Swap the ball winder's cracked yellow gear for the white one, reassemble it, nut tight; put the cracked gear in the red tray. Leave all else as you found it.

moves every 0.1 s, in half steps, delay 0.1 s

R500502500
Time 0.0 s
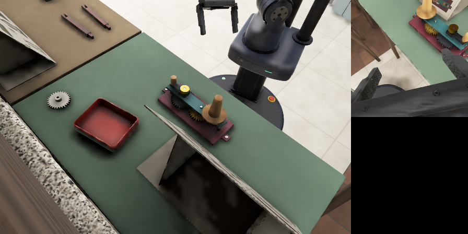C552 R543643447515566426406487469110e603556499

B503496500
B509486500
B517472500
B524461500
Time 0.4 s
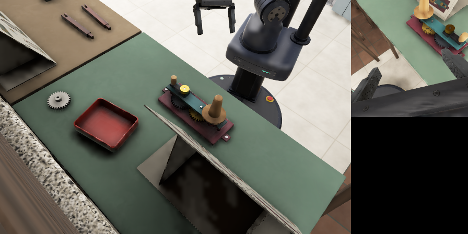C552 R539642447515566426406487470110e600556498

B528456500
B528457501
B524463501
B517473500
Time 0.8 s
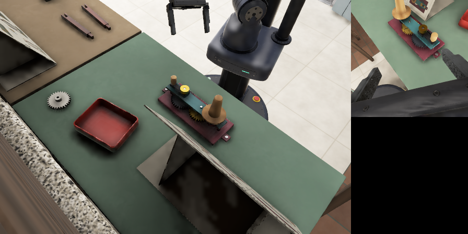C552 R517643445515566426406487469110e579556497

B509486500
hold
hold
hold
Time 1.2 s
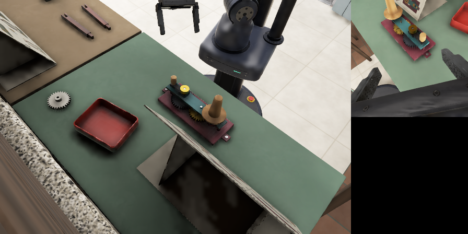C552 R511643445515566426406487469110e570556497

hold
R501504487506500501460
R503506472514500503460
R505506459522498505460
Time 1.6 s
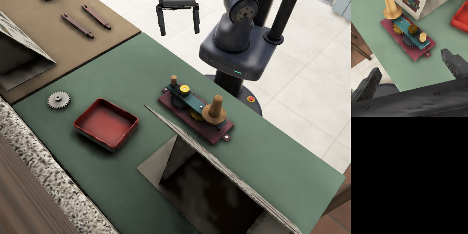C552 R511643443515568428406487469104e571556497

R504508450528498506460
R504508443533500507460
R505508437535500506462
R505506437533500507500
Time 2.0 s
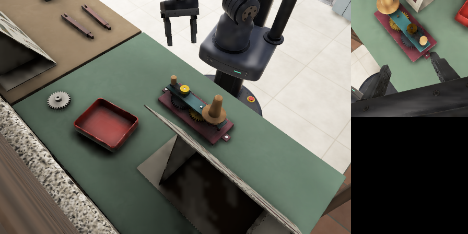C552 R512644432512583445407490465068e572556498

R505506437533500507500
R505506437533500507500
R505508437533498507500
R505508437533498507500
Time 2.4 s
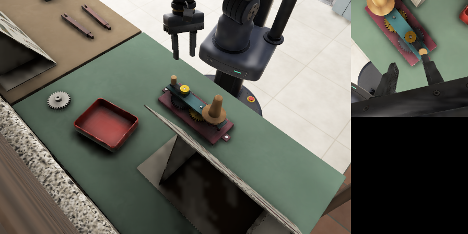C552 R513645418507594468407494463043e565556493

R505510440533500507500
R505510445530500507500
R503512453526500507500
R503514467519500504500
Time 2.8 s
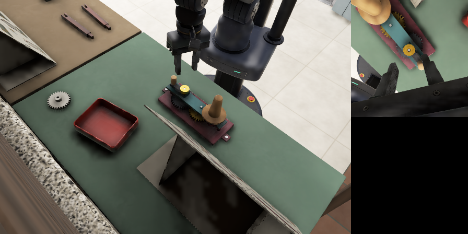C552 R515647405502600492408498461043e557559478

R503514482513500501500
R500510493506500501500
hold
hold
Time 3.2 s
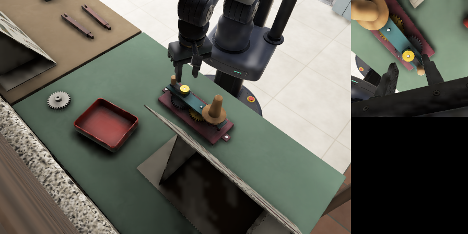C552 R515649401500600500408500461043e555561470

hold
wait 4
R500520507
R501538513
R502552518502500499500
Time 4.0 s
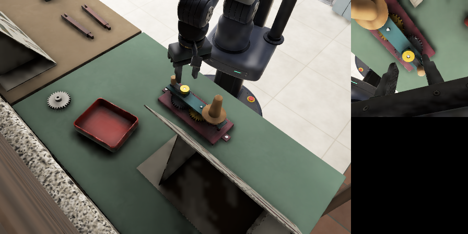C552 R515652402500600500408500461043e554561470

R502558518
R500558512
R500550507
R499540503
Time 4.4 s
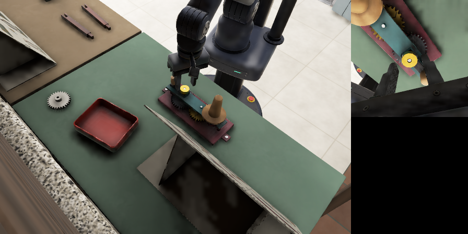C552 R515663405500600500408500461043e553562468

R498528501
R500514500
R501506502
hold
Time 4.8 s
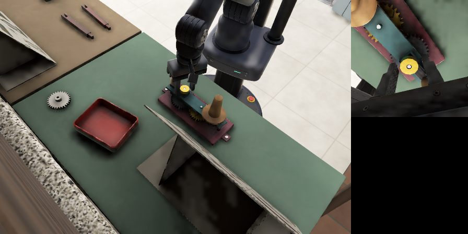C552 R515668405500600500408500461043e551563466

R500502500500500500460
R500502500500500500460
R500502500500500500460
hold
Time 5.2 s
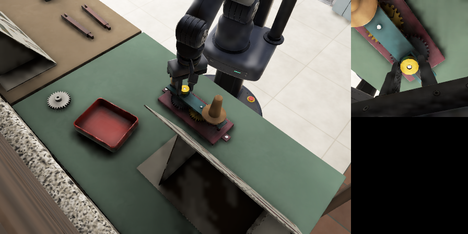C552 R515668405500600500408500461027e551563466

hold
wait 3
R498500501500456500500
R498500501499412498500
R500500500499396498500
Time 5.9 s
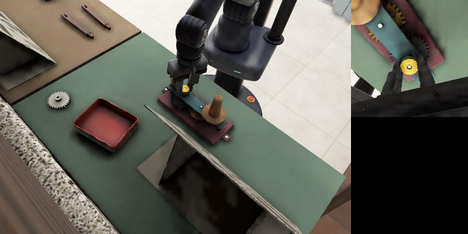C552 R515668405500600500413500450027e551563466

R500500500499394498500
R501500502499392498500
R501500502499394498500
R501500502499394498500
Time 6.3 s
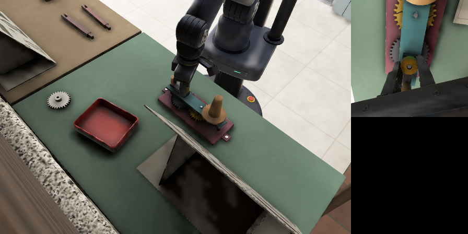C552 R515668405500600500474500403027e551563466

R499500503499394498500
R499500503501396497500
R499500503502394499500
R499500503500394500500
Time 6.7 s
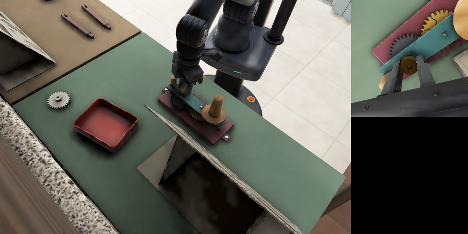C552 R515668405500600500550500413027e551563466

R499500503502394499500
R499500503502394499500
R499500503500394500500
R499500503502394499500
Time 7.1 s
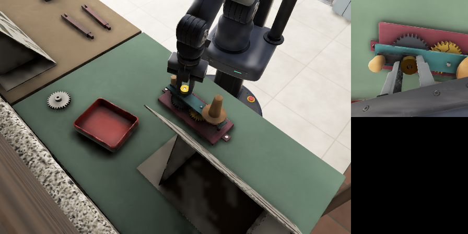C552 R515668405500600500597500475027e551563466

R499500503502396499500
R499500503500396500500
R499500503502394499500
R499500503502396499500
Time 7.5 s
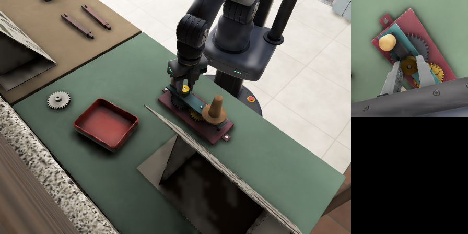C552 R515668405499600500586501551027e552563466

R499500503501394497500
R498500501502394499500
R498500501502394499500
R498500501500396500500
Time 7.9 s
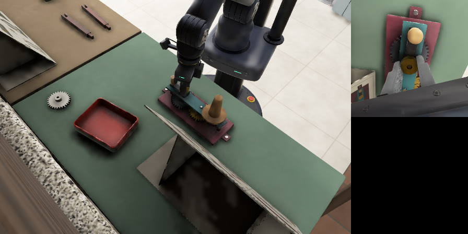C552 R515668405500600500524500597027e551563466

R498500501500396500500
R498500501502394499500
R498500501500402500500
R498500501500438500500
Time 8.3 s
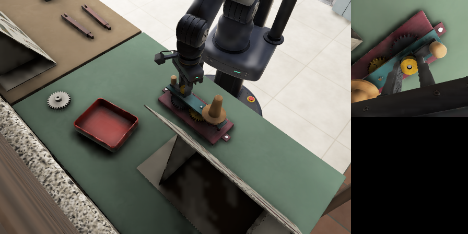C552 R515668405500600500448500585027e551563466

R498500501500486500511
R498500501500540500500
R501502502500580500500
R501504502500598500500
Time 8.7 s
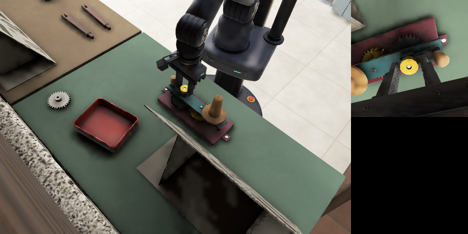C552 R515668405500600500436500577038e551563466

R500502500500602500500
R500502500500600500500
R500502500500600500500
R500502500500602500500
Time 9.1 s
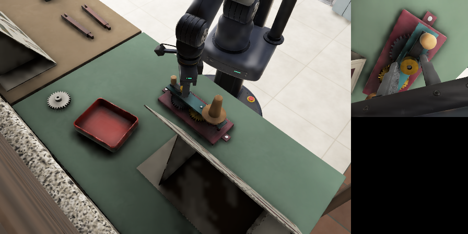C552 R515668405500600500505500600038e551563466

R500502500501600502500
R501502502503602501500
R501502502500602500500
R498502501500602500500
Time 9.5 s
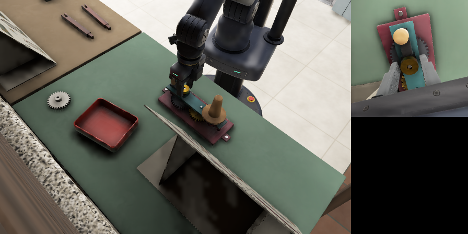C552 R515668405500600500572500569038e551563466

R498500501500600500500
R500502500500600500500
R501502502500602500500
R501502502500600500500
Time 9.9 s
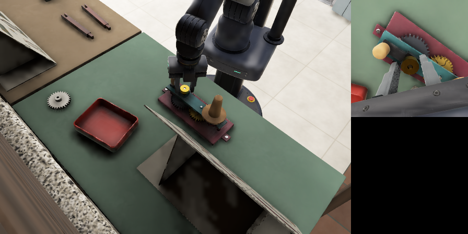C552 R515668405500600500600500500038e551563466

R500500500500600500500
R500502500501600502500
R500502500501600502500
R500502500500602500500
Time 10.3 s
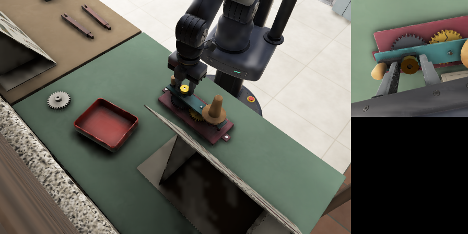C552 R515668405500600500573500432038e551563466

R500502500500602500500
R501502502500600500500
R501502502500586500484
R498502501500518500500
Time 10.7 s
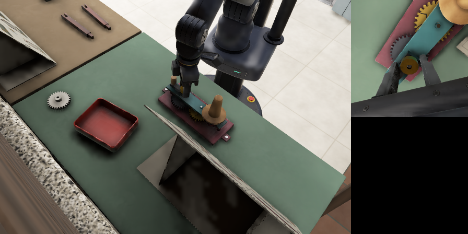C552 R515668405501600500506500400038e551563466

R500502500500442500500
R501500502500406500500
R501500502500400500500
R501500502500398500500
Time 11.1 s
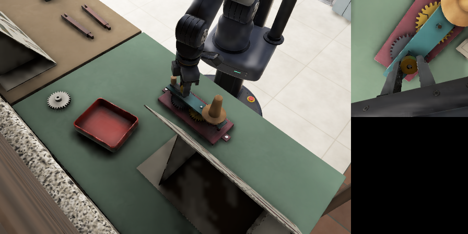C552 R515668405500600500528500404027e551563466

R501502502499396498494
R499502503499398498500
R499502503499400498500
R499500503500398500500
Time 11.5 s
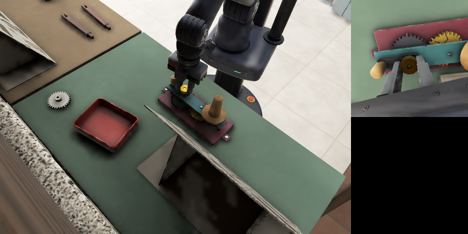C552 R515668405500600500586500450027e551563466

R499500503500400500500
R499500503500398500500
R499502503500398500500
R499502503502400499500
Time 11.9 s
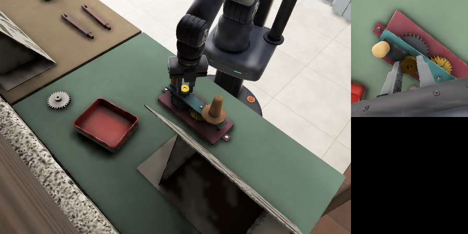C552 R515668405500600500597500523027e552563466

R499502503502398499500
R499500503502398499500
R499500503501398497500
R498500501501398497500
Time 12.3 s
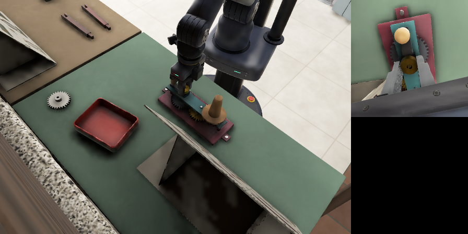C552 R515668405500600500555500583027e552563466

R498500501500398500500
R498502501500400500500
R498502501500398500500
R498502501500400500500
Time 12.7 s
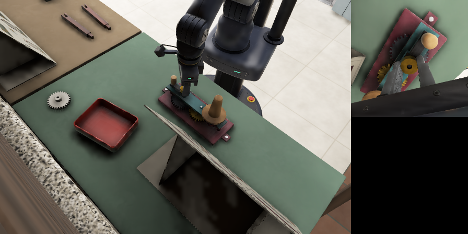C552 R515668405500600500482500598027e551563466

R498502501500408500500
R498502501500442500500
R498502501500478500500
R498502501500496500500
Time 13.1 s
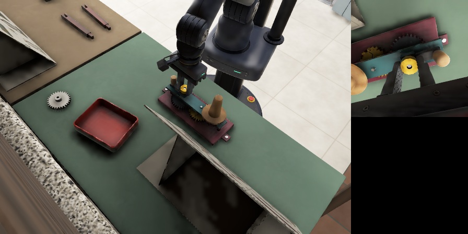C552 R515668405500600500428500569027e551563466

hold
R498502501500508500511
R498502501500546500500
R500502500500588500500
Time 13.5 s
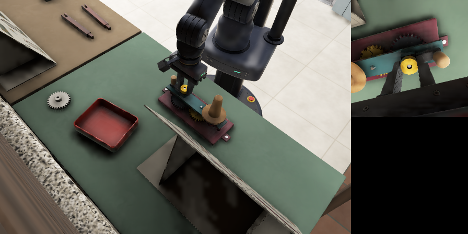C552 R515668405500600500428500569031e551563466

R500502500500606500500
R500500500500608500500
R500500500500610500500
R501502502501610502500
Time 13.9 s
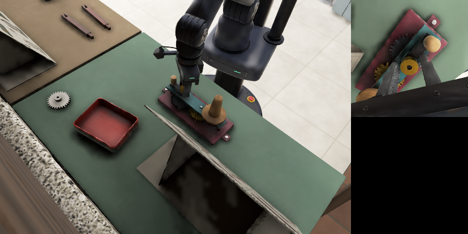C552 R515668405500600500492500600038e551563466

R501502502501610502500
R500502500500608500500
R500502500500608500500
R498502501500608500500
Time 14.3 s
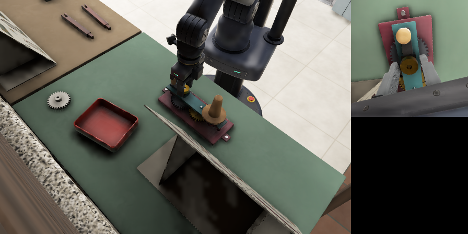C552 R515668405500600500568500574038e551563466

R500502500500608500500
R501502502500610500500
R501502502501610502500
R500502500501610502500
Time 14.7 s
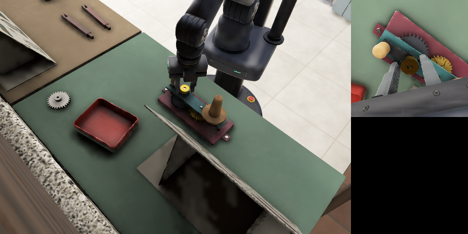C552 R515668405500600500600500502038e551563466

R500502500500608500500
R498502501500608500500
R499502503500610500500
R500502500500610500500
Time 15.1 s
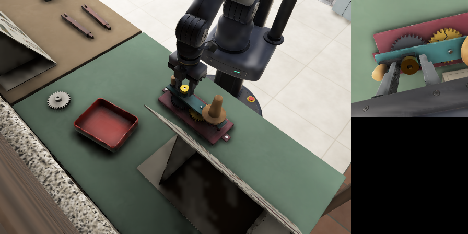C552 R515668405500600500569500428038e551563466

R500500500500610500500
R500502500500608500500
R501502502501608502500
R501502502501608502500
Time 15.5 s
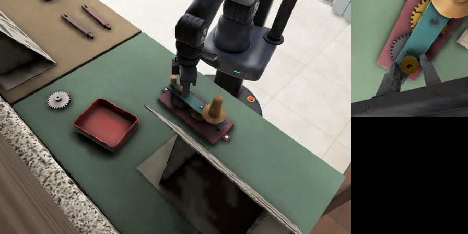C552 R515668405501600500494500400038e551563466

R500502500500608500500
R500502500498608501500
R500502500501610502500
R500500500501608502500
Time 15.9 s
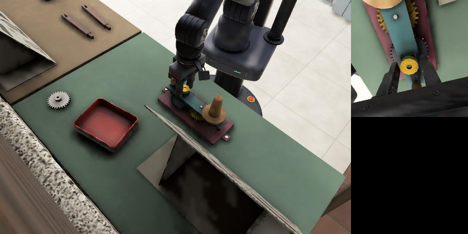C552 R515668405500600500423500436038e551563466

R500502500500608500500
R501502502498594501484
R499502503500518500500
R500500500500436500500
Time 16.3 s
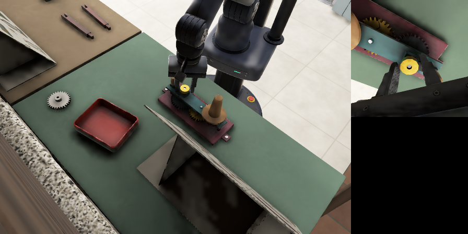C552 R515668405500600500400500508034e551563466

R500502500500398500500
R500502500500390500500
R500502500499390498500
R500502500499390498494
